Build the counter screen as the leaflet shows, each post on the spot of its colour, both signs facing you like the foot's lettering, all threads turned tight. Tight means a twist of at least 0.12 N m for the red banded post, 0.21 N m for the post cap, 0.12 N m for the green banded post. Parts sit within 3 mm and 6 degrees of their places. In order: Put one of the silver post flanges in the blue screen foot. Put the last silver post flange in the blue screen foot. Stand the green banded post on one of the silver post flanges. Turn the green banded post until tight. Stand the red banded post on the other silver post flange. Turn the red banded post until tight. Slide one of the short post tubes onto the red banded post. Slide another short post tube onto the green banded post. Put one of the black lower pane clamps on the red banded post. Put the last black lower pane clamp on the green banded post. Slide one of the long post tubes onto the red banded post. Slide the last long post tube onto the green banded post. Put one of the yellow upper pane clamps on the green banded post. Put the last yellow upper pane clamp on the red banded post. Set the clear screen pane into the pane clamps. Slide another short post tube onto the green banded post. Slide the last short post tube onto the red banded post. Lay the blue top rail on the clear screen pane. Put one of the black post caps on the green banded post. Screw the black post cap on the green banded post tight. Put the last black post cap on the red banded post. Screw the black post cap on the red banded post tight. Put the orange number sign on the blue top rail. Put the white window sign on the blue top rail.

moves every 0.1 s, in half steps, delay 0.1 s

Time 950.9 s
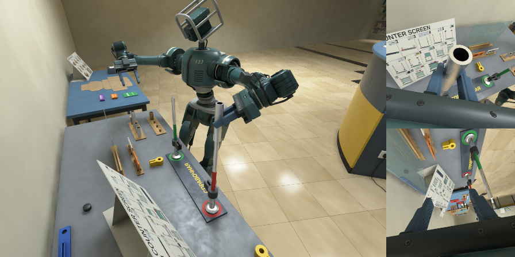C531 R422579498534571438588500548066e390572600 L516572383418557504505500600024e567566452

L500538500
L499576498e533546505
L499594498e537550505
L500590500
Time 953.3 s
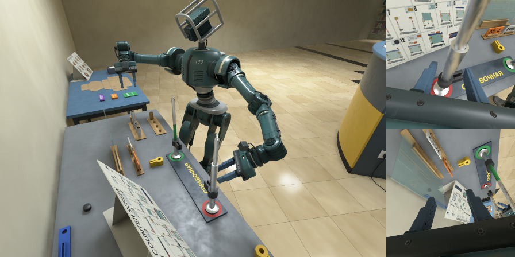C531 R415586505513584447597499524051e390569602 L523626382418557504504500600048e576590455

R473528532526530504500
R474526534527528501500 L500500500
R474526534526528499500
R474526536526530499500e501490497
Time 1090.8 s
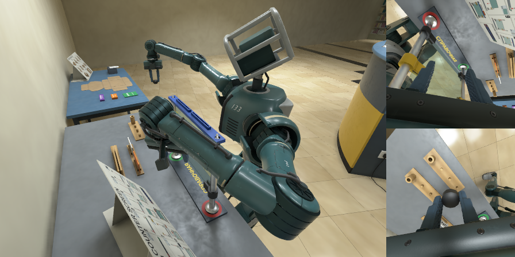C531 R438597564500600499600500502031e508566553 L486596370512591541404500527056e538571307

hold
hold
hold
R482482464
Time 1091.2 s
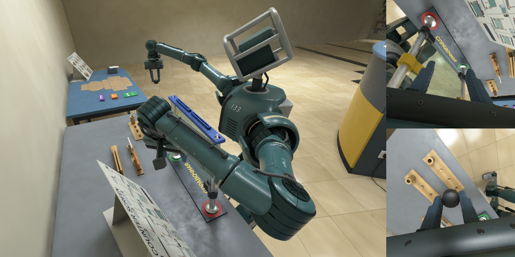C531 R439597564500600499600500501031e509566553 L485596370512591541404500528056e536571307

R465466428501500502500
R461456410
R469458408
R478458407
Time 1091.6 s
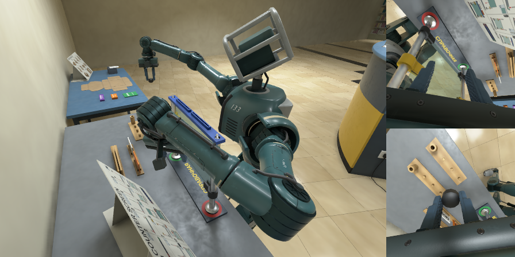C531 R432590550500600500600500501031e504563548 L485596370512591541404500527056e537571307

R486460405e482472464
R496460403500502500500e489470470
R505462404e493474475
R514464406e501470478
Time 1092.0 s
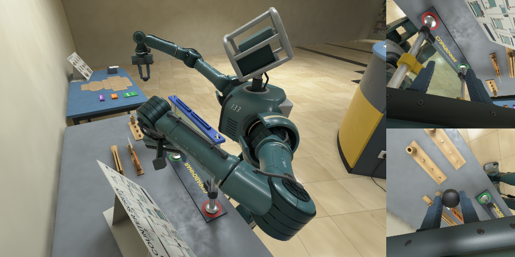C531 R431581529499600500600501500031e500558540 L485596370512591541404500528056e536571307

R522466404e508462479
R531468405e513460481
R539472407e513468485
R545476411e517468488
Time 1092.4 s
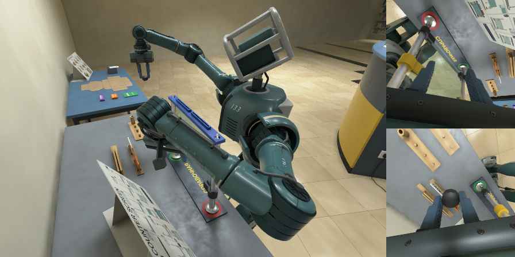C531 R436575509499600500600501500031e501550536 L485596370512591541404500528056e536571307

R551478413498502501500e519466489
R559480416e517470490
R564484418499502498500e516476491
R566488422e514478492
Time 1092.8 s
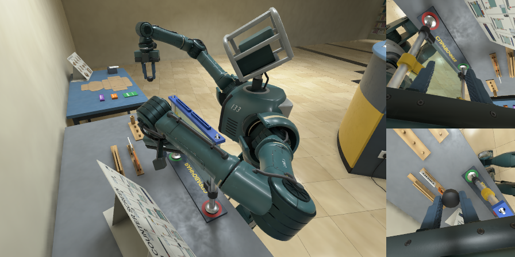C531 R448571490499600500600501499031e504543534 L485596370512591541404500528056e536571307

R568492423e514480492
R572498426500502500500e514480492
R575504429e514482492
R574514431e513484490
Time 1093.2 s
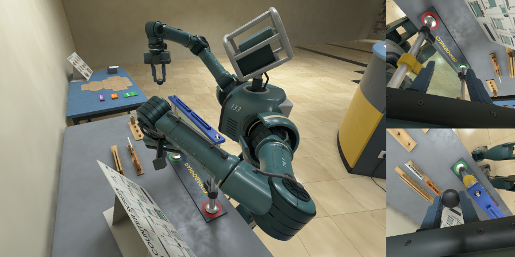C531 R463570474499600500600501497031e508539532 L485596370512591541404500528056e536571307

R568522436497502499500e510486489
R542516461e506492493
R516506486500502500500e499498498
Re498500501
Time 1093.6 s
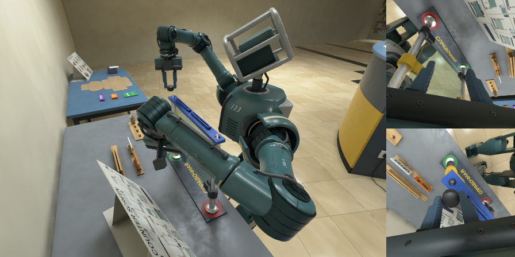C531 R475573464499600500600501496031e510536529 L485596370512591541404500528056e536571307

hold
hold
hold
R504510514
R508520523499500498500
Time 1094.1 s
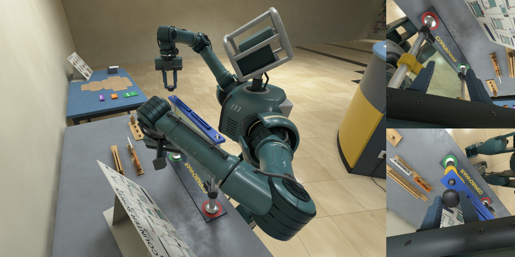C531 R475574464499600500600501496031e510536529 L485596370512591541404500528056e536571307

R506522519
R502516505
R499514498
R499514498
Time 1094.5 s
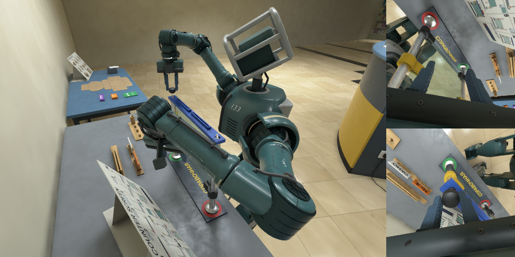C531 R476577467500600499600500496031e510538533 L485596370512591541404500528056e537571307

R501514502
R501512502
R500512500
R499514498
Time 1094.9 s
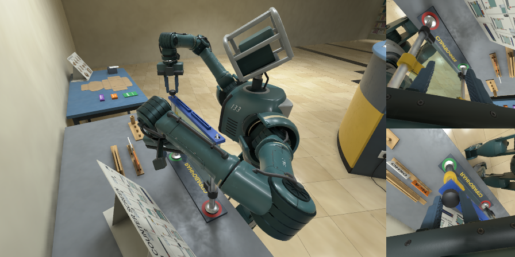C531 R476580467500600499600500496031e510539534 L485596370512591541404500528056e537571307

hold
hold
hold
R496504502500544500506e514486496
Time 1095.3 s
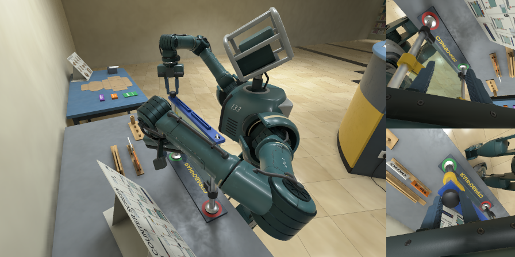C531 R476582467500600500600500496031e509539534 L485596370512591541404500528056e537571307

R496504502502590499500
R496504502502610499500
R495504502502612499500
R495502502502612499500e505494498
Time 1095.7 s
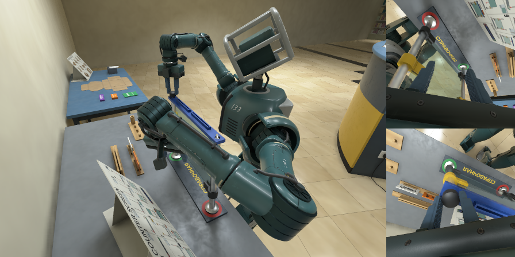C531 R477582467500600499585500447031e513536533 L485596370512591541404500528056e537571307

R495502504504612498500e500502500
R495502504504614498500e498502501
R496502506504614500500e501500502
R496502506504612500500e501500502
